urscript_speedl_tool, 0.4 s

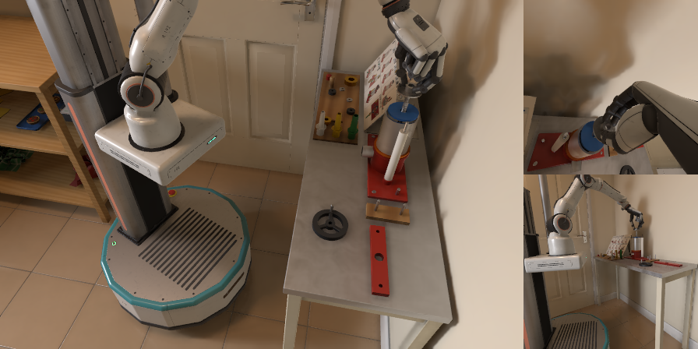R 400 539 866, 4 100 -1, 76 -3 -65, 19, tips 21 43 176, 33 84 178, 9 83 178, -14 61 80, -32 59 72. Base. Camera 1594, -1 71 70, 100 1 0

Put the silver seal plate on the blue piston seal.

speedl(in_tool([0.000, -0.001, 0.024, -0.03, -0.01, 0.00]), a=5)
rq_move(247)
set_thumb([0.000, 0.000, 0.000])
set_index([0.000, 0.000, 0.000])
set_middle([0.000, 0.000, 0.000])
set_ring([0.000, 0.000, 0.000])
set_little([0.000, 0.000, 0.000])
set_base([0.000, 0.000, 0.000])
